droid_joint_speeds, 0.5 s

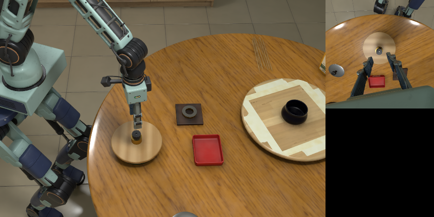R joints -12 19 -20 113 9 49 134, 458 -32 174, 0 1 -100, -56 83 0, 50. Torso joints 303. Base. Camera 786 -791 1224, -19 61 -77, 95 32 2

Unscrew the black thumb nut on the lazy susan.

[-0.10, 0.21, -0.14, 0.06, 0.22, -0.21, 0.78, 0.64, 0.000, 0.000, 0.000, 0.000]
